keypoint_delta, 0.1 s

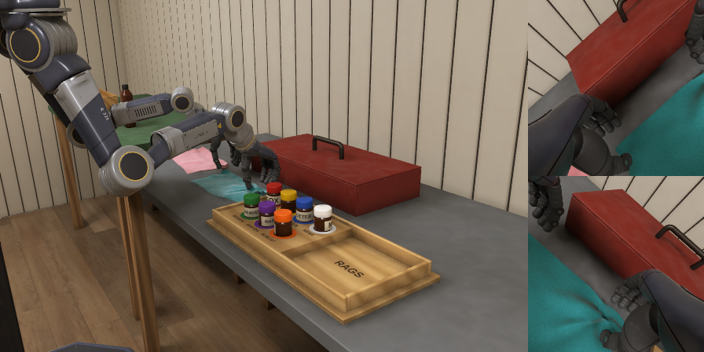R -36 437 1273, -6 100 7, 72 -1 70, 40, tips 15 19 124, 21 75 125, 4 75 125, -12 75 122, -27 77 110. L -129 434 1444, 4 100 -7, -93 1 -37, 40, tips 15 -20 124, 21 -75 125, 4 -74 125, -13 -74 122, -27 -77 109. Base. Camera 474, -1 32 95, 100 4 0

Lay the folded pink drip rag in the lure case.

R488476508493500485505500512t500493500i500507500m500507500r500505500l500507499 L489476517485499499514499500t500507500i500493500m500493500r500493499l500495500 B500500500
